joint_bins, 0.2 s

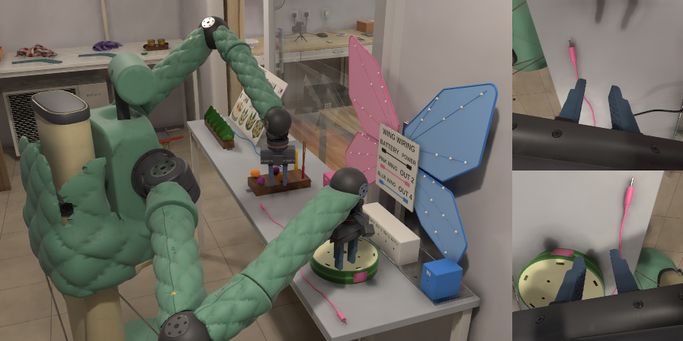R joints 110 121 -88 129 -86 111 -82, 308 -696 104, 1 0 -100, -100 -1 -1, 33. L joints 126 2 -106 116 118 -64 154, 462 -235 105, 1 0 -100, 79 -61 1, 32. Torso joints 448. Base. Camera -517 -1470 859, 53 74 -41, 81 -59 -2

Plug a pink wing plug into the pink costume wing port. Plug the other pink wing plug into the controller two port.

124 140 133 123 125 128 137 78 134 131 124 138 130 136 158 80 127 128 128 128
